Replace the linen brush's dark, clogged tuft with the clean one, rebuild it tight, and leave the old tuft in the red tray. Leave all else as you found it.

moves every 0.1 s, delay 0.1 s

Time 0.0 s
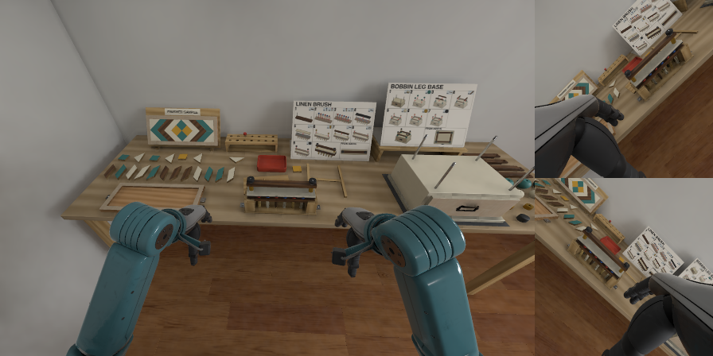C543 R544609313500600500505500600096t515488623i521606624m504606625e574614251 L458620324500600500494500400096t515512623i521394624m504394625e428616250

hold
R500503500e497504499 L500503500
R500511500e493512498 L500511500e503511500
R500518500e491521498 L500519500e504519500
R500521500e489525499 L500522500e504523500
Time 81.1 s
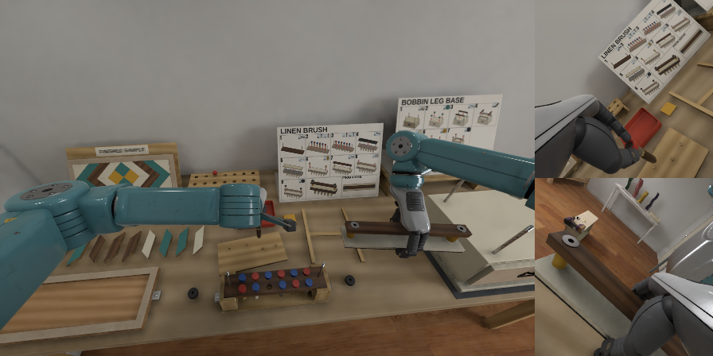C543 R580616321501600500496500400050t516514624i521579626m505580625e607551286 L494616334500600504495504400006t515468624i515439625m507455562e419569301

B503504492
B503505492
B502505492
B502505492
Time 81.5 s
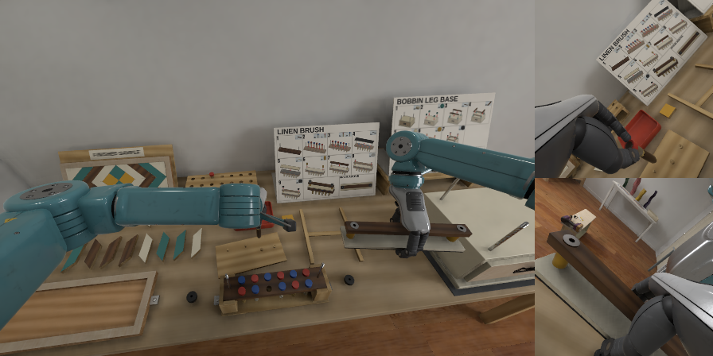C543 R580616321501600500496500400050t516514624i521579626m505580625e606551286 L494616334500600504495504400006t515468624i515439625m507455562e419569301

L500500499 B502505492
B503505492
B503504492
B502504492
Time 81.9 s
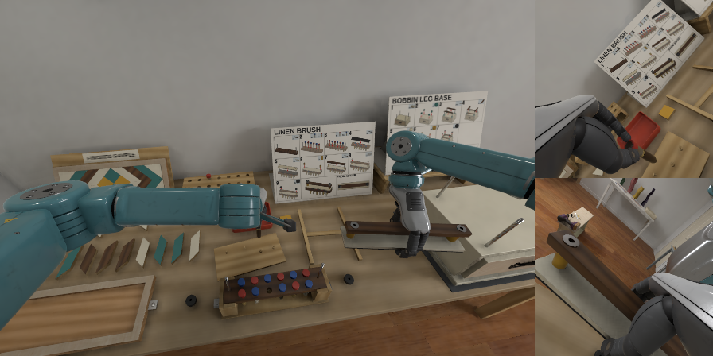C543 R580616321501600500496500400050t516514624i521579626m505580625e607551286 L494616334500600504495504400006t515468624i515439625m507455562e419569301

B502504493
B502504493
Lt501491498i502510497 B502504493
B502504494
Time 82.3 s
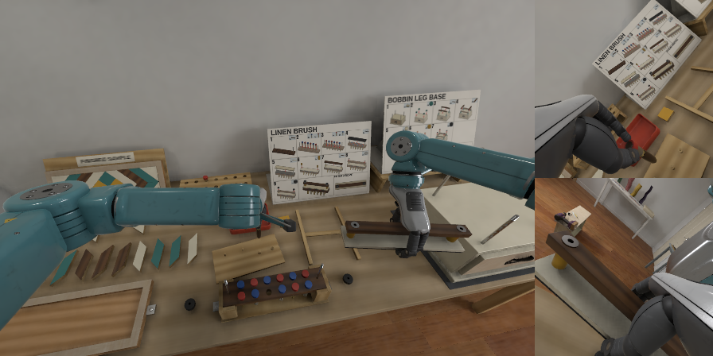C543 R580616321501600500496500400050t516514624i521579626m505580625e607551286 L494616334501600504495504400006t515468624i515439625m507455562e419569301

B502504494
B502504494
B501503495
B501503495
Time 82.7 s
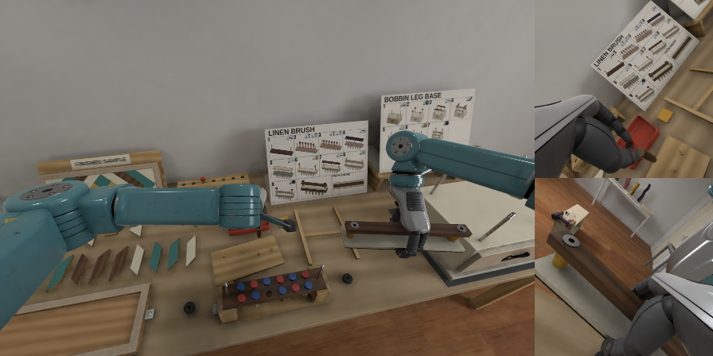C543 R580616321501600500496500400050t516514624i521579626m505580625e607551286 L494616334501600504495504400006t515468625i516440625m507455562e419569301

B501503495
B501502496
B501502497
B501502497
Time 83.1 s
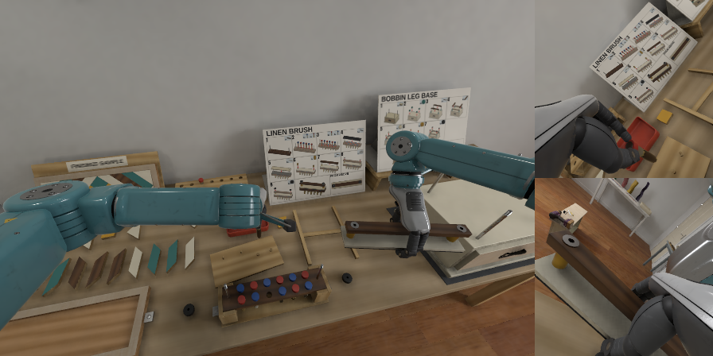C543 R580616321501600500496500400050t516514624i521579626m505580625e607551286 L494616334501600504495504400006t515468625i516440625m507455562e419569301

hold
B501501498
hold
hold
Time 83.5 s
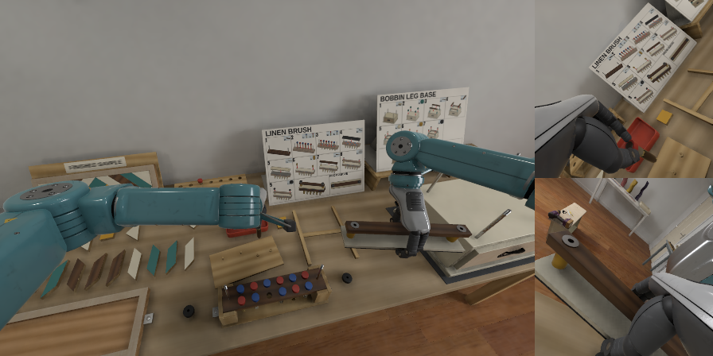C543 R580616321501600500496500400050t516514624i521579626m505580625e607551286 L494616334501600504495504400006t515468625i516440625m507455562e419569301

hold
B501501498
B502503494
B502505491
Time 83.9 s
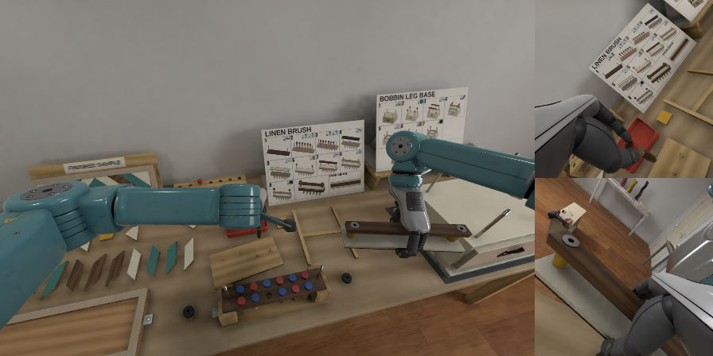C543 R580616321501600500496500400050t516514624i521579626m505580625e607551286 L494616334501600504495504400006t515468625i516440625m507455562e419569301

B503507489
B504508487
B504508486
B504508487
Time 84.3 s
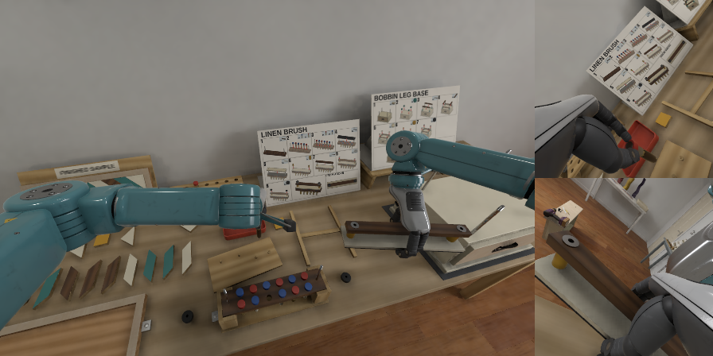C543 R580616321501600500496500400050t516514624i521579626m505580625e607551286 L494616334501600504495504400006t515468625i516440625m507455562e419569301

B504507488
Lt502490497 B503506490
B502504493
hold
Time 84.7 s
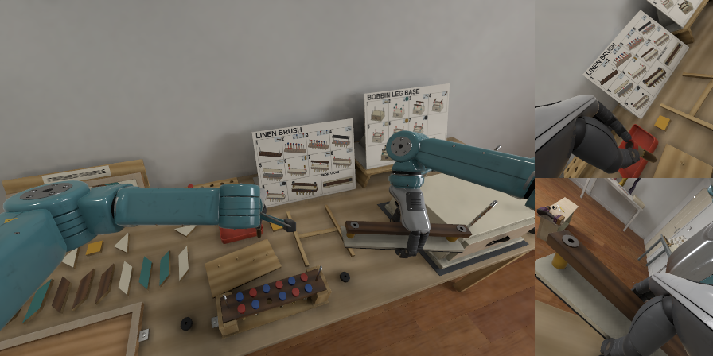C543 R580616321501600500496500400050t516514624i521579626m505580625e607551286 L494616334501600504495504400006t515468625i516440625m507455562e419569301

hold
B500501499
B501502498
B501502497
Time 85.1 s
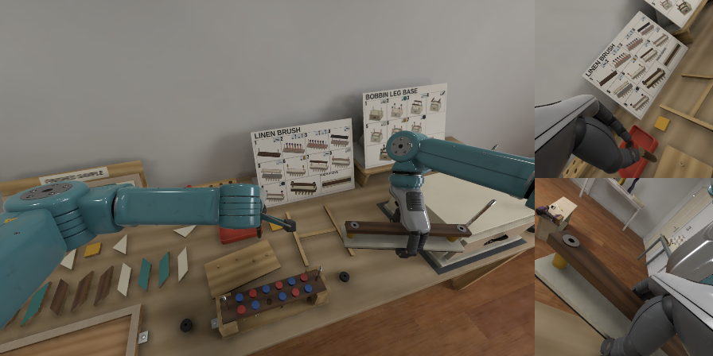C543 R580616321501600500496500400050t516514624i521579626m505580625e606551286 L494616334500600504495504400006t516468624i516440625m507455562e419569301

B501502496
B501503495
B502503495
B502504494
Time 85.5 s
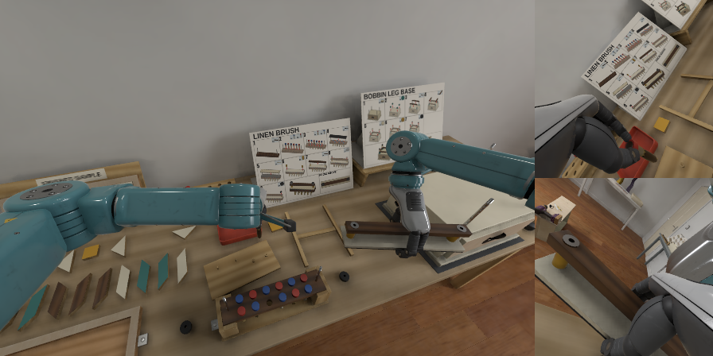C543 R580616321501600500496500400050t516514624i521579626m505580625e606551286 L494616334500600504495504400006t516468624i516440625m507455562e419569301

B502504493
B502504493
B502504493
B502505492
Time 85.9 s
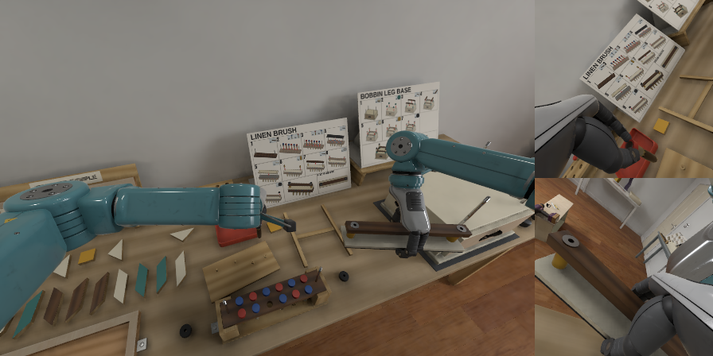C543 R580616321501600500496500400050t516514624i521579626m505580625e607551286 L494616334501600504495504400006t516468624i516440625m507455562e419569301

L500500500 B503505492
B503504492
B502504493
B502504493
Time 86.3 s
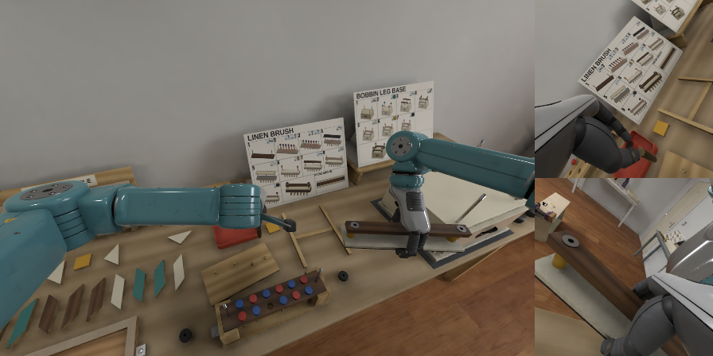C543 R580616321501600500496500400050t516514624i521579626m505580625e607551286 L494616334501600504495504400006t516468624i516440625m507455562e419569301

B502504493
B502504493
B502504494
B502504495
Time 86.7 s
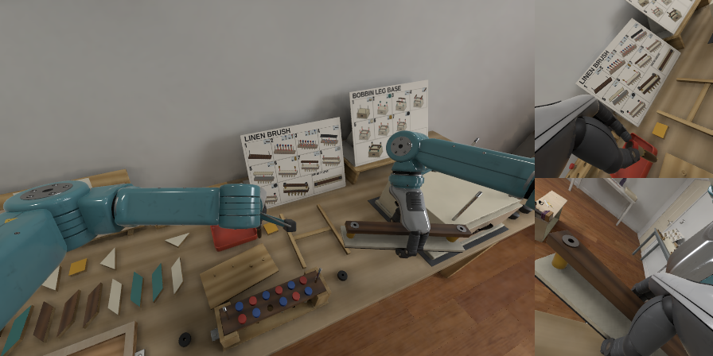C543 R580616321501600500496500400050t516514624i521579626m505580625e607551286 L494616334501600504495504400006t516468624i516440625m507455562e419569301

B501503495
B501502496
B501501497
B501501498
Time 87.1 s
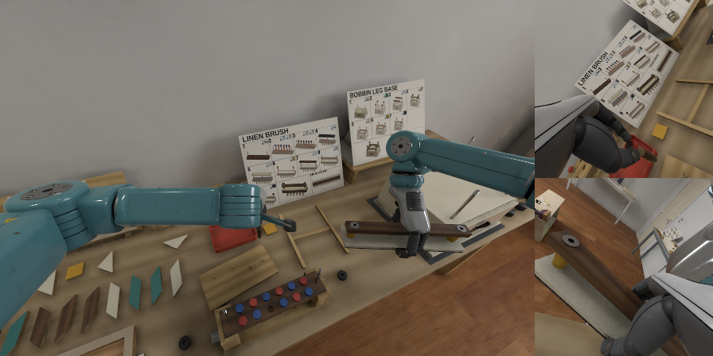C543 R580616321501600500496500400050t516514624i521579626m505580625e607551286 L494616334501600504495504400006t516468624i516440625m507455562e419569301

hold
hold
hold
hold
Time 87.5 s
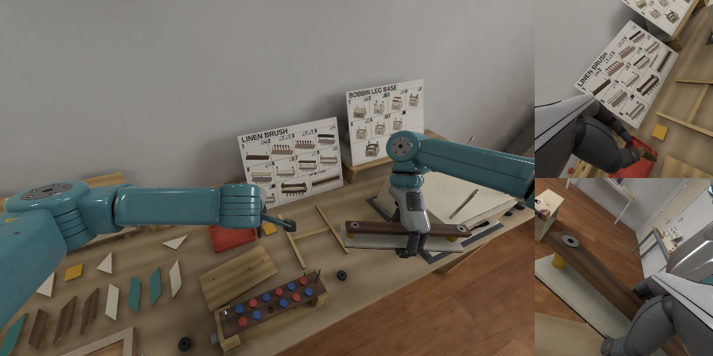C543 R580616321501600500496500400050t516514624i521579626m505580625e607551286 L494616334501600504495504400006t516468624i516440625m507455562e419569301

hold
L493505506500497497500
L485512512500493492500
L475521520500488487500
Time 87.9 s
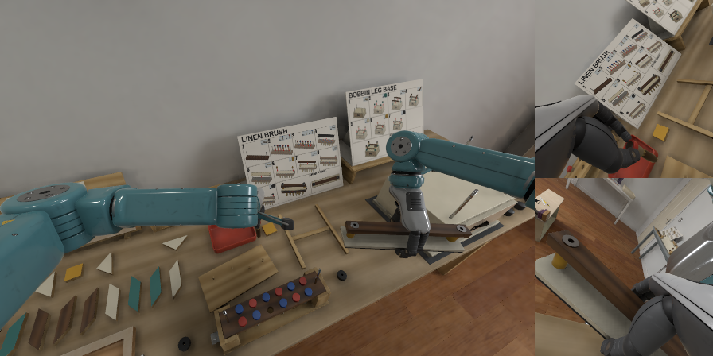C543 R580616321501600500496500400050t516514624i521579626m505580625e607551286 L492617336503600504498505400006t516468624i516440625m507455562e418569301

L467527527501485484500
L463530531503483482500
L463532530504482481500e472516475
L465536527505483482500e480516477
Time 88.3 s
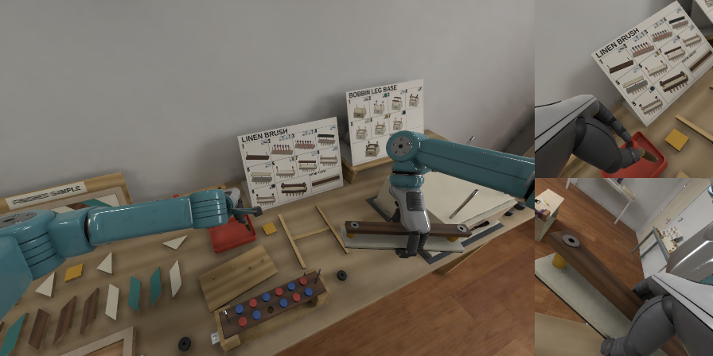C543 R580616321501600500496500400050t516514624i521579626m505580625e607551286 L479629347525596510522504402006t516468624i516440625m507455562e406576292

L470538524505486485500
L482536515504491490500
L492531507
L498522502501498498500
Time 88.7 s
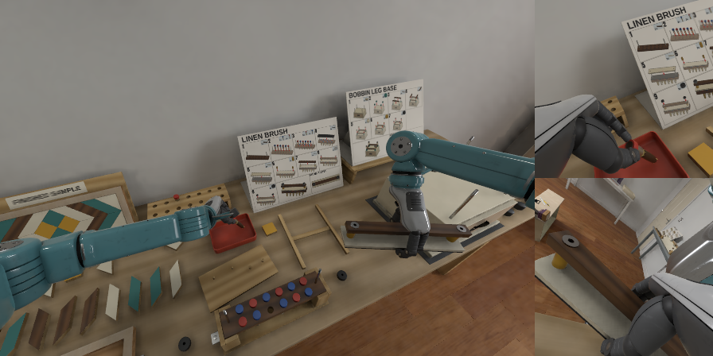C543 R580616321501600500496500400050t516514624i521579626m505580625e607551286 L470644356540589520539504408006t516468624i516440625m507455562e401583284

L499514500
L497508498
L495505497
L491506496
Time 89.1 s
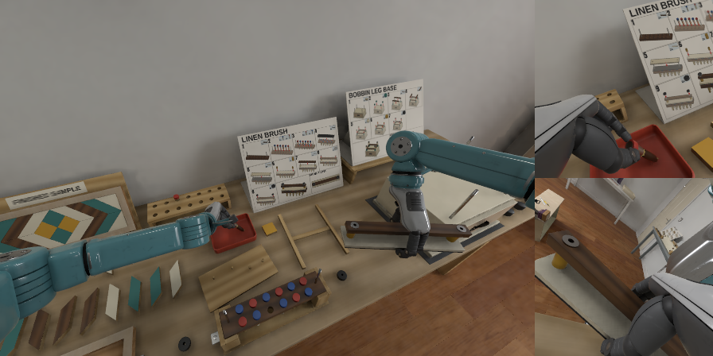C543 R580616321501600500496500400050t516514624i521579626m505580625e607551286 L468649356541589521540504408006t516468624i516440625m507455562e402586282

L490508496
L489510496
L488512495e494499496
L489514495
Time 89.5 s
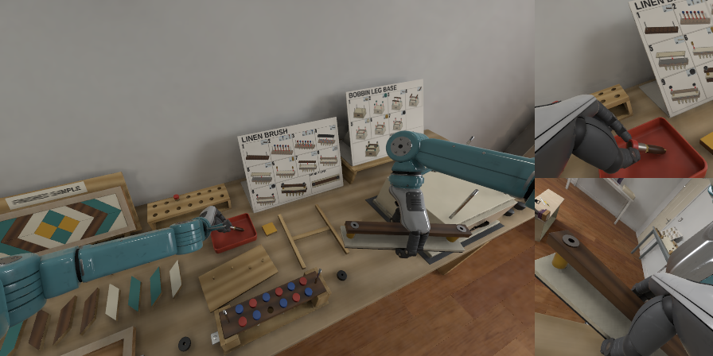C543 R580616321501600500496500400050t516514624i521579626m505580625e607551286 L464653354541589521540504408006t516468624i516440625m507455562e400587280

L490514496
L492514497
L493513498
L495512498
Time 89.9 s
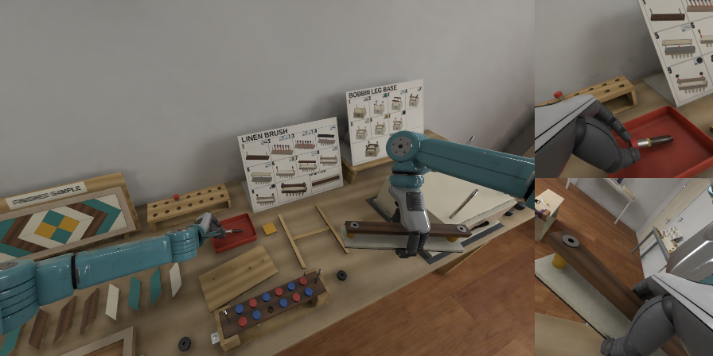C543 R580616321501600500496500400050t516514624i521579626m505580625e607551286 L460659352541589521540504408006t516468624i516439625m507455562e398588278

L497511498500500501500
L498508499
L499505500
hold
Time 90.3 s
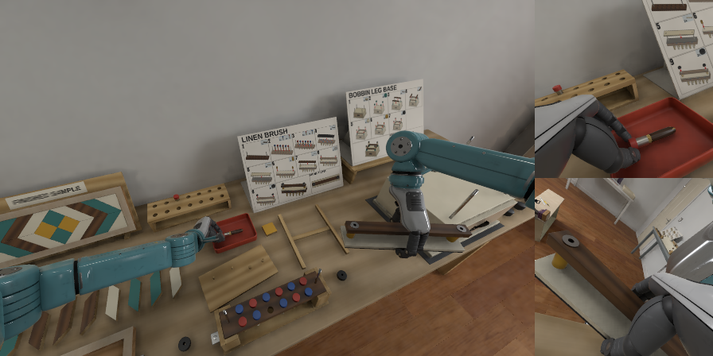C543 R580616321501600500496500400050t516514624i521579626m505580625e607551286 L459663352540589521540504408006t516468624i516439625m507455562e399590277

L500501500
hold
Lt499491497
Lt500493498i501508497
Lt500498499i500503499
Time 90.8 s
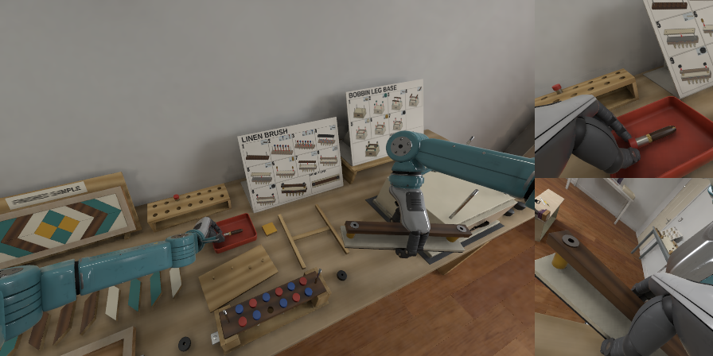C543 R580616321501600500496500400050t516514624i521579626m505580625e607551286 L459663352540589521540504408006t516468624i516440625m507455562e399590277

Lt501500500i500499500
Lt500501500i500498500
Lt500501500i500498500
Lt500502500i500498500
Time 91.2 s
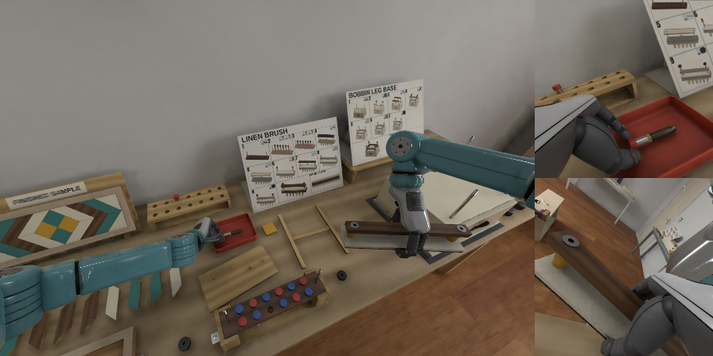C543 R580616321501600500496500400050t516514624i521579626m505580625e607551286 L459663352540589521540504408008t516470624i516438625m507455562e399590277

Lt500505500i500495500m500500502
Lt500507500i500492500m500501506
Lt499506500i499494500
Li499496500m500500506
